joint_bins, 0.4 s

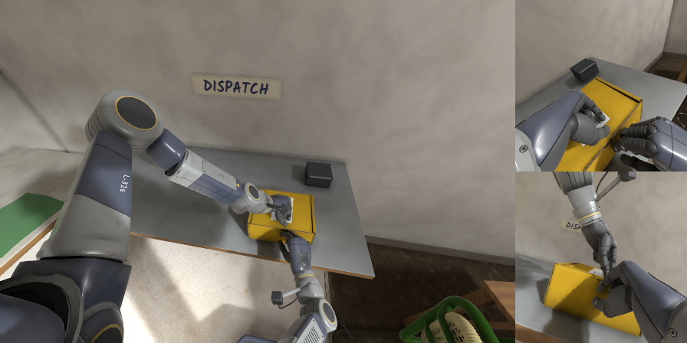R joints -93 56 144 95 71 -64 -111, 447 -12 74, 65 46 -60, 70 -6 72, 3, tips 16 34 124, 16 60 126, 6 43 74, -10 40 66, -21 39 60. L joints 13 105 -140 93 11 -11 140, 500 -21 116, -11 -33 -94, -91 42 -4, 3, tips 15 -34 124, 16 -59 126, 7 -44 74, -10 -40 66, -22 -39 60. Torso joints 619. Base. Head 10 42. Camera 115 16 687, 73 13 -67, 17 -98 0

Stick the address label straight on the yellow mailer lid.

128 128 128 128 128 128 128 8 128 128 128 128 128 128 128 128 128 128 128 128 128 128 128 128 135 127 126 132 135 128 5 128 127 128 129 130 128 128 128 128 128 128 128 128 128 128 128 128 128 128 128 128
